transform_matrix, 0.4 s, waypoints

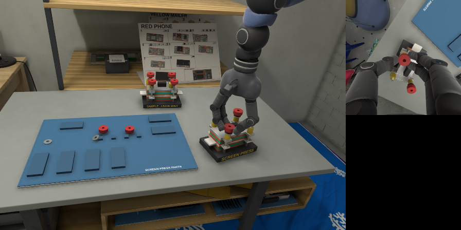R 541 -232 123, 0 0 -100, 98 20 0, 21, tips 0 -23 176, 15 21 178, -15 21 178. Base. Camera 170 296 522, 66 -54 -52, -60 -80 7
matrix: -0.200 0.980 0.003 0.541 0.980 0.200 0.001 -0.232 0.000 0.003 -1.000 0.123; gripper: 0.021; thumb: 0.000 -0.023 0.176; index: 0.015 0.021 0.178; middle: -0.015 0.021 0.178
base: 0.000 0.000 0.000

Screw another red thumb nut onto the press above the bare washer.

matrix: -0.221 0.975 0.002 0.541 0.975 0.221 0.002 -0.233 0.002 0.002 -1.000 0.123; gripper: 0.024; thumb: 0.000 -0.025 0.176; index: 0.015 0.023 0.178; middle: -0.015 0.023 0.178
